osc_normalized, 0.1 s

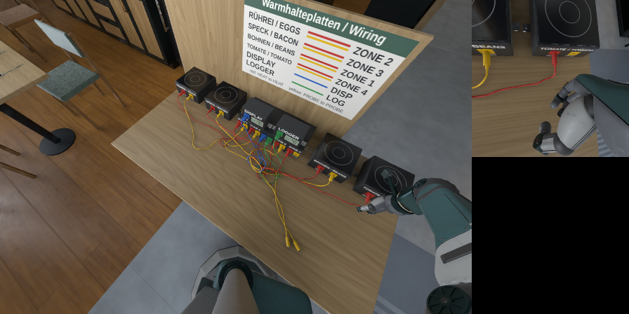R 301 498 921, -55 -30 -78, 70 35 -62, 17, tips 17 25 106, 17 69 108, 6 43 75. Base. Head 108 62. Camera -80 234 1579, -15 45 -88, 95 31 0

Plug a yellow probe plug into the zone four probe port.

[-0.054, -0.043, 0.002, -0.021, 0.032, 0.196, 0.65, 0.000, 0.000, 0.000, 0.000, 0.000, 0.000, 0.000, 0.000, 0.000, 0.000, 0.000, 0.000, 0.000, 0.000]
